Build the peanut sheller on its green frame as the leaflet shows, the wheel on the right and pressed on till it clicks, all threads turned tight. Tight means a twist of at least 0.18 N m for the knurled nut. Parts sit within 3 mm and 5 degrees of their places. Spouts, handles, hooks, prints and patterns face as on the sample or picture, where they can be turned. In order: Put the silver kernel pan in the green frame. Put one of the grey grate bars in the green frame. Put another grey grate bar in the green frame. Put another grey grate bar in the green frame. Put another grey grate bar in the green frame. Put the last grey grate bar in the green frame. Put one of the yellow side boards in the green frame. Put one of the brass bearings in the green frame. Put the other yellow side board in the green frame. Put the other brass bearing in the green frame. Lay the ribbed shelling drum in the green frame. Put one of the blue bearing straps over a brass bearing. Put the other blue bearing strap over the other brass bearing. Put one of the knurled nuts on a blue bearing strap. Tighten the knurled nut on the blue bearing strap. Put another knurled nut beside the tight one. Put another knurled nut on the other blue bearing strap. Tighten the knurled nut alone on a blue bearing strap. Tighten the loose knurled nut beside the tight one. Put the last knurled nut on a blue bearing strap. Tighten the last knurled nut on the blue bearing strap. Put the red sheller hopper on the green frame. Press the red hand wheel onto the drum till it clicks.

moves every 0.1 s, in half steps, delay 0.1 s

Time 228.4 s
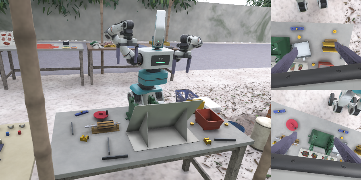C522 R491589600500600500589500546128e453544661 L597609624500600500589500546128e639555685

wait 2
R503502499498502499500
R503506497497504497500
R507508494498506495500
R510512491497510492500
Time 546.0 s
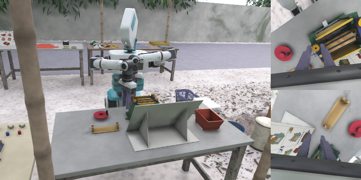C522 R495639520500600500436500576032e441585571 L504643576500600500600500503032e570570610

L500500500500384500500
L500500500500384500500
L500500500499384502500e490470515
L500502500499388502500
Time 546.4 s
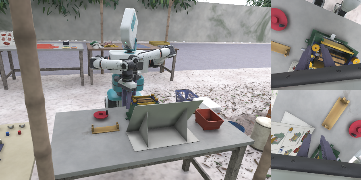C522 R495639520500600500436500576032e441585571 L504643576501600500561500580032e568565612

L500508500500410500500
L500516500500438500468
L500512500500470500500
L500504500500492500500
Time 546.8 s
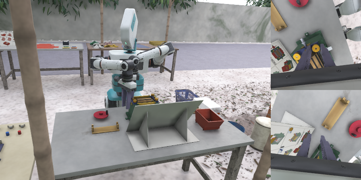C522 R495639520500600500436500576032e441585571 L504645576500600500496500600032e566561614

hold
hold
hold
L500500500500508500500
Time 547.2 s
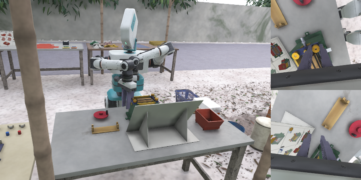C522 R495639520500600500436500576032e441585571 L504646576500600500493500600024e566561614

L500500500500550500500e506506496
L500500500500594500500
L500500500500612500500
L500500500500614500500e513528488
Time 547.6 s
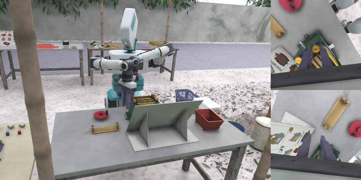C522 R495639520500600500436500576032e441585571 L504646576500600500530500595024e567563613

L500500500500614500500
L500500500500614500500e510526491
L500500500500616500500
L500500500500616500500e508524490
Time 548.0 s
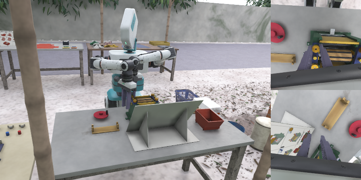C522 R495639520500600500436500576032e441585571 L504646576500600500593500538024e570569610

L500500500500616500500
L502500501500616500500
L502500501500614500500e505522493
L502500501500614500500
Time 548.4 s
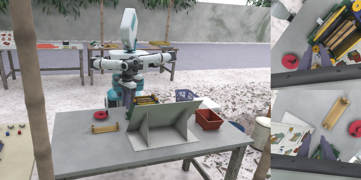C522 R495639520500600500436500576032e441585571 L504646576500600500587500451024e571575608

L502500501500616500500e502518494
L502500501500616500500
L502500501500616500500
L502500501500616500500e500514496
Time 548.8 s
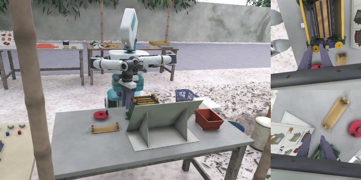C522 R495639520500600500436500576032e441585571 L503646576500600500518500402024e572580607

L502500501500614500500
L502500501500614500500
L502500501500616500500e500514496
L500500500500616500500
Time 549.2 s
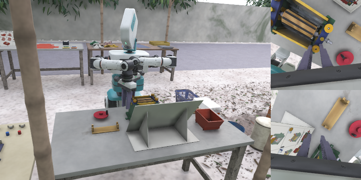C522 R495639520500600500436500576032e441585571 L503646576500600500435500424024e573584606

L501500498500616500500
L501500498500616500500e499512497
L501500498500614500500
L500500500500614500500
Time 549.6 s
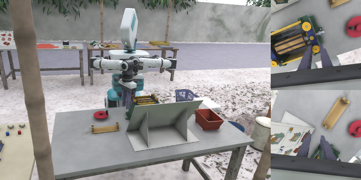C522 R495639520500600500436500576032e441585571 L504646576500600500400500503024e572587605

L500500500500616500500e498506499
L500500500500608500500
L500500500500566500500
L500500500500522500500
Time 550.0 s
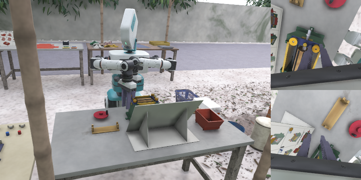C522 R495639520500600500436500576032e441585571 L504646576500600500437500578024e572589605

L500500500500504500500
hold
hold
L500500500500500500510
L500500500500500500508
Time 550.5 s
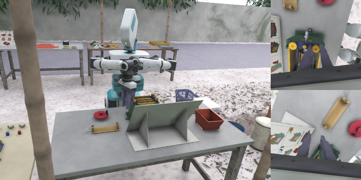C522 R495639520500600500436500576032e441585571 L504646576500600500445500584024e572590605

hold
hold
L500498500500496500500
L500490500500478500500
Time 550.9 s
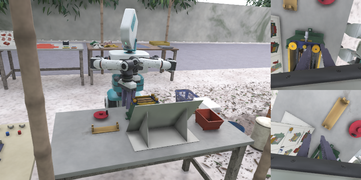C522 R495639520500600500436500576032e441585571 L504646576500600500445500584032e572590605

L500484500500454500500
L500488500500422500500e501484503
L500496500500396500500e501484503
L500500500500386500500
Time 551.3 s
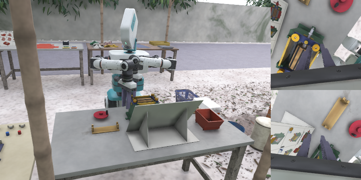C522 R495639520500600500436500576032e441585571 L504643576500600500414500550032e572587605

L500502500500384500500e500484504
L500500500500382500500
L500498500500382500500
L500500500500384500500e499482504
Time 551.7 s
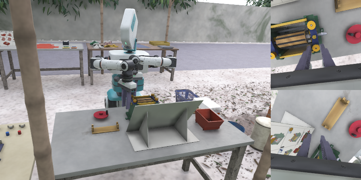C522 R495639520500600500436500576032e441585571 L504643576500600500407500464032e572584606

L500500500501384498500
L500500500500384500500
L500502500500384500500e500484504
L503500499500384500500
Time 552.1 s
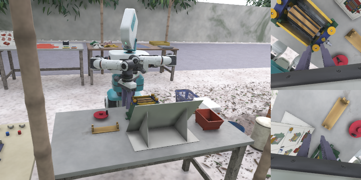C522 R495639520500600500436500576032e441585571 L504644576500600500470500405032e572581607

L498498499500382500500e495476507
L500500500500382500500
L500500500500384500500
L500500500500384500500e495478507
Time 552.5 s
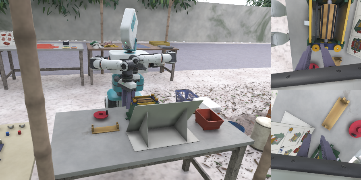C522 R495639520500600500436500576032e441585571 L504643576500600500556500417032e572576608

L500500500500384500500
L500498500500384500500e494472510
L499500502502384501500
L500500500500384500500e492474510
